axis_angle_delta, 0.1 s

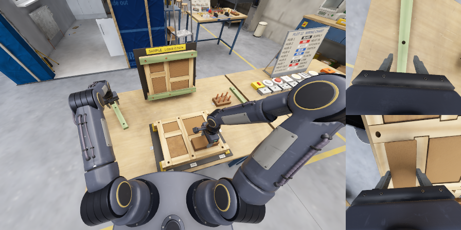R 358 -197 118, 0 0 -100, 96 27 0, 69. L 660 455 96, 21 13 -97, 56 -83 1, 57. Base. Head 0 53. Camera 48 1 773, 61 0 -80, 0 -100 0

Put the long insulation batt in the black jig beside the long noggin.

right position: 0.0 -0.1 -2.1; gripper: 5.9
left position: 0.0 0.0 0.0
base: 0.0 0.0 0.0
